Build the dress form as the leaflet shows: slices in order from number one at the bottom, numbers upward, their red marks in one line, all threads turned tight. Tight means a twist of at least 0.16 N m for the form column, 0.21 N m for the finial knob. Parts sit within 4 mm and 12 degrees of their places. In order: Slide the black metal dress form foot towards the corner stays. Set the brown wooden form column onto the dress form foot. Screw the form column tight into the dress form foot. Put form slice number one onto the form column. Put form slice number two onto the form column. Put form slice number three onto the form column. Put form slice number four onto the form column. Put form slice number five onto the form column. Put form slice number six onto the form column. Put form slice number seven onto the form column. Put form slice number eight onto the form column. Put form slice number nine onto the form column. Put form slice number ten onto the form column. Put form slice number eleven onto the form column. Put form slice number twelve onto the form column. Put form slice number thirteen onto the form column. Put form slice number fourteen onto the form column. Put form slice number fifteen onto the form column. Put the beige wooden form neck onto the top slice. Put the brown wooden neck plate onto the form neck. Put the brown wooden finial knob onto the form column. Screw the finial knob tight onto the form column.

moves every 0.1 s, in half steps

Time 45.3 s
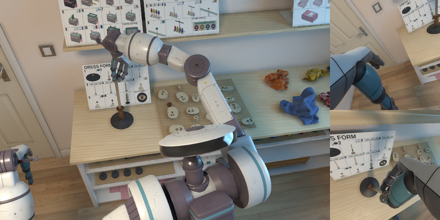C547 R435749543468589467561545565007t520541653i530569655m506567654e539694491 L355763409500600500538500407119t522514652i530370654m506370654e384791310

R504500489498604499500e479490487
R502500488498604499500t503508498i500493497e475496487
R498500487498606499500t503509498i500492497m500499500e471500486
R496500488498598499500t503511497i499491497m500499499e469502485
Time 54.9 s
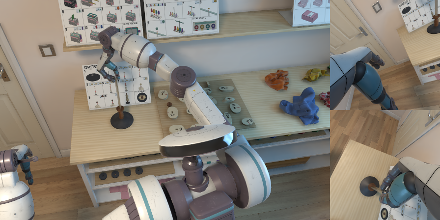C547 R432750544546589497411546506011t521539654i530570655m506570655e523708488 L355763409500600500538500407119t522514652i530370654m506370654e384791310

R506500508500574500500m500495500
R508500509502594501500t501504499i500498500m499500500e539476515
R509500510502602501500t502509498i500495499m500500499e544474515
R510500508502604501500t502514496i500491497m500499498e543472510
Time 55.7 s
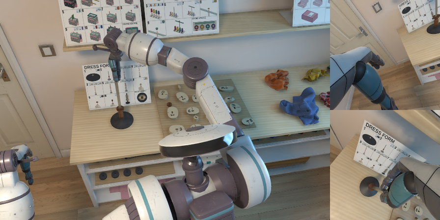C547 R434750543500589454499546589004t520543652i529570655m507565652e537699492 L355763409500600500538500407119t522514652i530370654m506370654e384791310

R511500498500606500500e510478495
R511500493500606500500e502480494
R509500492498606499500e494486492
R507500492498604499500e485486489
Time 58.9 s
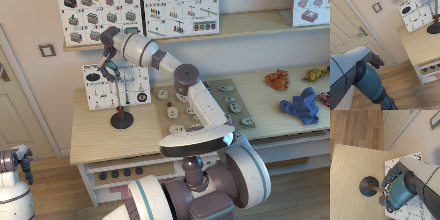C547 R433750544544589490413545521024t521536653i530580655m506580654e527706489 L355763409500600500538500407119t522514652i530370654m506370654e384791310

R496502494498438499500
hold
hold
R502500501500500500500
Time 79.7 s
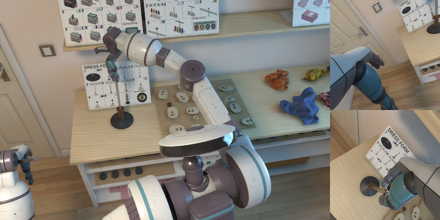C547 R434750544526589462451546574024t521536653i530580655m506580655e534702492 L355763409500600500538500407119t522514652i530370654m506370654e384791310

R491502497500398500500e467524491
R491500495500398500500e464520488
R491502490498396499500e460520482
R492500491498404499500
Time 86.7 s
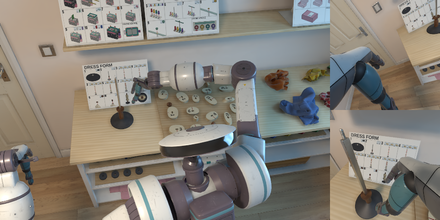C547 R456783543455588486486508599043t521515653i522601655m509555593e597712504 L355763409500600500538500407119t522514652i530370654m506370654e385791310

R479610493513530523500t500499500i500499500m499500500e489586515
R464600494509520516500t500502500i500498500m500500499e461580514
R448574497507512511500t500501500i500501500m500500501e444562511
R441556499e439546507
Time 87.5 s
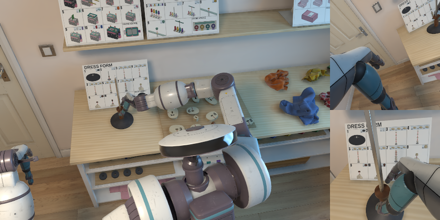C547 R436810543443582500501500600041t521516653i522600655m508555593e577733508 L355763409500600500538500407119t522514652i530370654m506370654e385791310

hold
hold
R502498501
R500500500
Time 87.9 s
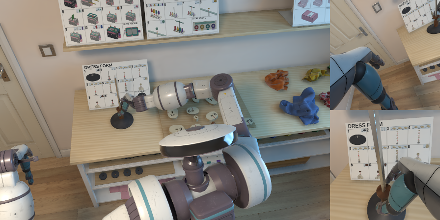C547 R435811543443582501501500600041t521516653i522600655m508555593e576734508 L355763409500600500538500407119t522514652i530370654m506370654e385791310

hold
R497500501t500503500i500497500
R499496504500498500500t500505500i500495500
R501494504500494500500
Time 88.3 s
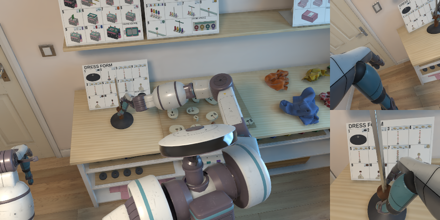C547 R434811543443582500501500600038t521518653i522598655m508555593e576735508 L355763409500600500538500407119t522514652i530370654m506370654e385791310

R501496504500494500500t500504500i500495500
Rt500504500i500495500
R500500500500500500500i500495500
R501500498500504500500t500504500i500495500
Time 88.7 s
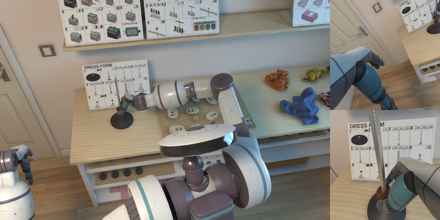C547 R435810543443582499499500600030t521523653i522591655m508554592e576734508 L355763409500600500538500407119t522514652i530370654m506370654e385791310

R501500498500506500500t500499500i500495500
R499500497500508500500i500495500
R500500500500510500500t500503500i500498500
R499500497500516500500t501510498i501492498m500500498e484498499
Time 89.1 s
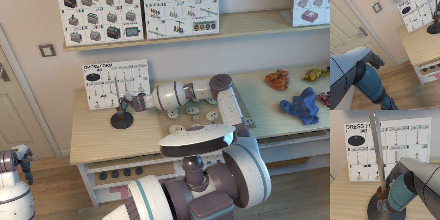C547 R435810543443582503505500600028t521523654i522589655m508554592e575735508 L355763409500600500538500407119t522514652i530370654m506370654e385791310

R499500496500524500500t501517497i502486497m500499496
R499500496500532500500t501518497i502484497
R499498496500540500500t502517497i503483496m500500496e453502495
R498498493501546498500m500500496
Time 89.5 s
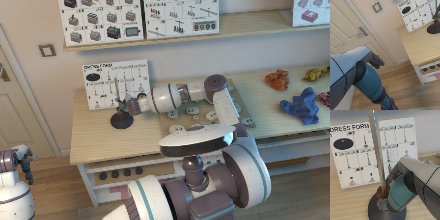C547 R435810543445582516529501596025t521525653i523588655m509554587e569736507 L355763409500600500538500407119t522514652i530370654m506370654e385791310

R496500492501548498500i502483496m500500496
R496498494501548498500m500500496
R496498494503546499500e431528485
R496498494503546499500m500500496e436554483
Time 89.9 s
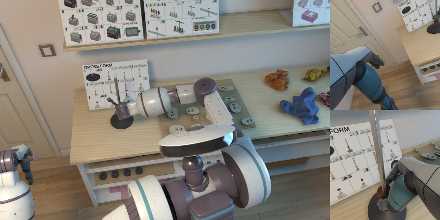C547 R434810543453582534559500581025t520525653i522588654m509554583e556740505 L355763409500600500538500407119t522514652i530370654m506370654e384791310

R496498494501548498500e437570479
R496498494501544498500
R496500494501536498500t503517497m500501498
R497498495502526501500
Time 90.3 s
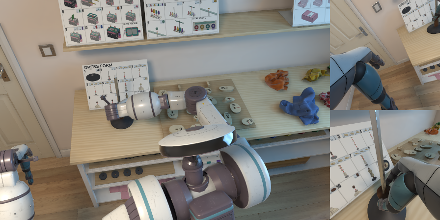C547 R434810542465582545580500561025t520526653i522588655m509555579e544750501 L355763409500600500538500407119t522514652i530370654m506370654e384791310

R499498497502514501500
hold
hold
hold
hold
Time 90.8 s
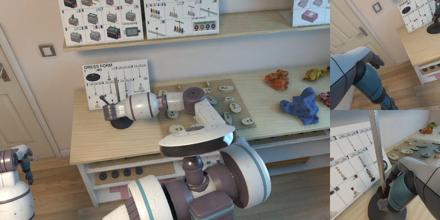C547 R434810542467582547582500558026t520526653i522588655m509555579e541751500 L355763409500600500538500407119t522514652i530370654m506370654e384791310

R500500500500498500500t503513498i502486497m500501500
R499500502500496500500t501505499i500495499
R499500502500496500500t500499500i500501500m500499500
R499500502500496500500m500499500
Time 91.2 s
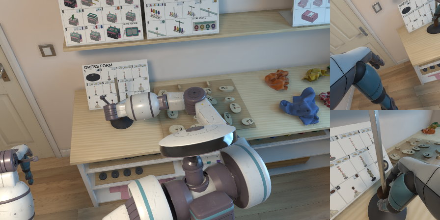C547 R434810542465582546580500560028t520524653i522590655m509555579e542751500 L355763409500600500538500407119t522514652i530370654m506370654e384791310

R499500502500494500500t500499500
R502500501501490498500t500499500i500501500
R502500501500484500500t500497500i499502500
R504500501500476500500t500494500i499507500m500500503
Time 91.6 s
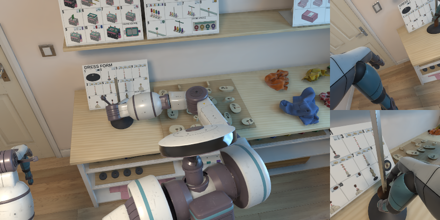C547 R434810542461582543574500567031t520522653i522592655m509555579e545750501 L355763409500600500538500407119t522514652i530370654m506370654e384791310

R505500504500464500500t501491500i500510500m500500507e555482519
R504500506500452500500t502494500i500507500m500501509
R506500508497448501500m500500508
R506500506497446501500m500500507e585486518
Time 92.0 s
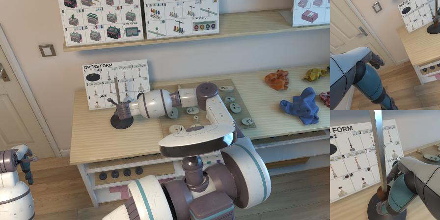C547 R434811543450582528548500588042t521515653i522600655m509555589e559747505 L355763409500600500538500407119t522514652i530370654m506370654e384791310

R504498506499446502500e580484514
R503498505499446502500
R502502507499446502500m500500501e569490508
R502500507499448502500
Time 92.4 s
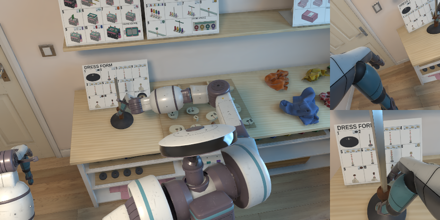C547 R434811543444582507512499599042t522515653i522600655m509555593e573744507 L355763409500600500538500407119t522514652i530370654m506370654e385791310

R503498505497466501500
hold
Rt500501500
hold
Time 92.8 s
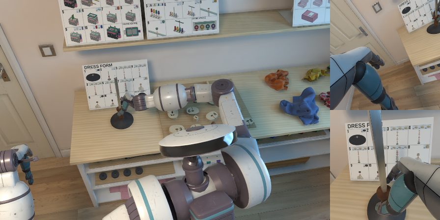C547 R435810543443582501502500600042t522515653i522600655m509554593e578743508 L355763409500600500538500407119t522514652i530370654m506370654e384791310

R499500502t500502500i500498500
R501500503500498500500t500505500i500495500
R499500502500494500500
R500500500502494501500t500505500i500495500
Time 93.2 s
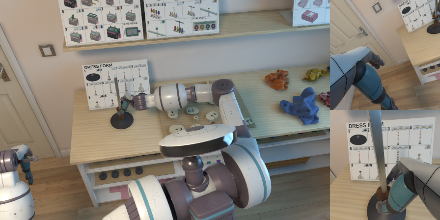C547 R435810544443582499499500600035t522520653i522595655m509554593e578743508 L355763409500600500538500407119t522514652i530370654m506370654e384791310

R500500500500496500500i500495500
Rt499503500i500495500
R500498500500502500500t500503500i501495500
R501500498500506500500t500499500i501495500
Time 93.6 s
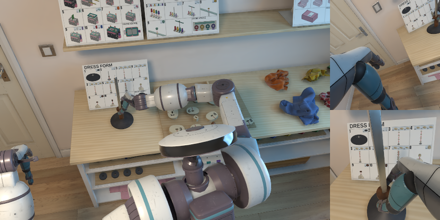C547 R435810544443582499499500600030t521522653i522590655m509554593e579743508 L355763409500600500538500407119t522514652i530370654m506370654e384791310

R500500500500506500500i500495500
R498500499500508500500t500500501i500499500
R499500497500514500500t500507500i500494499m500500499
R499500496500522500500t501514498i502488497m500499496e477502499
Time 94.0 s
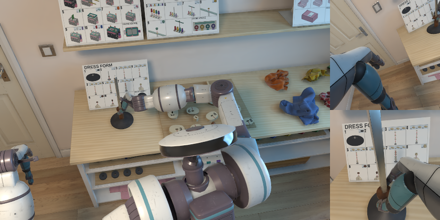C547 R435810544443582504508500600028t521523654i522587655m509554592e577744508 L355763409500600500538500407119t522514652i530370654m506370654e384791310

R499500496502530501500t501518497i502483496
R497500495502538501500m500500496e455506495
R498500493500546500500t503518497i502482496m500500496
R498500493501550498500m500500496e427504490
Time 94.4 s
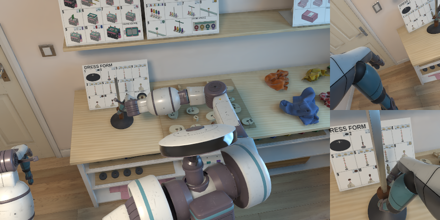C547 R435810543446582520535501594025t519525653i522587655m509554586e569746507 L355763409500600500538500407119t522514652i530370654m506370654e384791310

R498500493501552498500t505517497m500500496
R496500492501552498500
R496500494501550498500t506517497i502483496m500500496e418514481
R495500496501544498500
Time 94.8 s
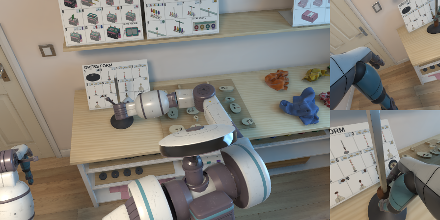C547 R434810543455582537564501576025t518525653i523587655m509554582e555748504 L355763409500600500538500407119t522514652i530370654m506370654e384791310

R495500496501534498500t508517498m500501497
R499500496501520498500
hold
Rt506516497m500501498
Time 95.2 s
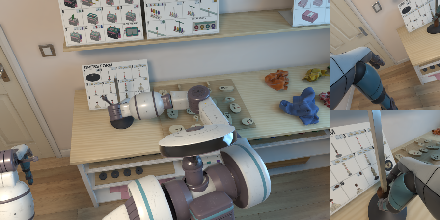C547 R434810543460582542573500569026t520525653i523587655m509555580e548750502 L355763409500600500538500407119t522514652i530370654m506370654e384791310

hold
Rt506519496i503479494
R501500498500504500500t506522495i503476493
R501500498500506500500
R499500496500510500500t506523495i503476493
